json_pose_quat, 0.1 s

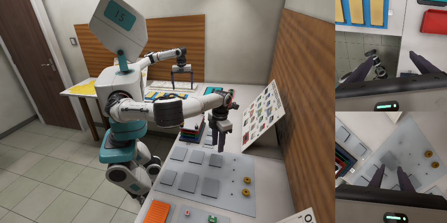R 477 -279 907, -1 1 -100, 20 -98 -1, 42. L 410 310 980, 0 0 -100, 97 -22 0, 122. Base. Camera 226 -939 1516, 4 86 -50, 99 -10 -9
{"right": {"position": [0.477, -0.279, 0.907], "rotation": [0.004, -0.995, -0.102, 0.004], "gripper": 0.042}, "left": {"position": [0.410, 0.310, 0.980], "rotation": [0.001, 0.782, 0.623, 0.000], "gripper": 0.122}, "base": [0.000, 0.000, 0.000]}

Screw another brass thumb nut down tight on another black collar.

{"right": {"position": [0.503, -0.321, 0.891], "rotation": [-0.001, -0.984, -0.180, -0.001]}, "left": {"position": [0.410, 0.309, 0.980]}}
